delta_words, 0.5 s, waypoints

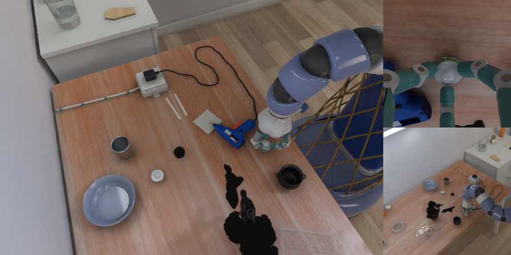R 198 707 386, -1 100 -1, -7 -1 -100, 28, tips 0 -22 147, 19 11 146, -19 11 146. Camera 738, -3 85 53, 100 4 0

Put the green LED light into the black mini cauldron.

R left 1 down 5 tipaway 0 close 2t500502500i498499500m501499501
